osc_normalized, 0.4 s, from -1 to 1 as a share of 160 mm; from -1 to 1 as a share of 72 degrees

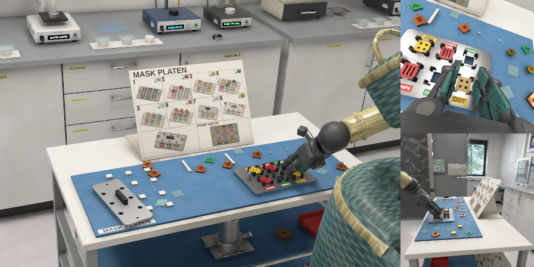R 649 -235 60, 65 -3 -76, -6 -100 -1, 35. Camera -551 823 963, 77 -45 -46, -48 -88 6

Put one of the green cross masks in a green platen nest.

[0.019, -0.025, 0.144, 0.000, 0.000, -0.018, 0.37]
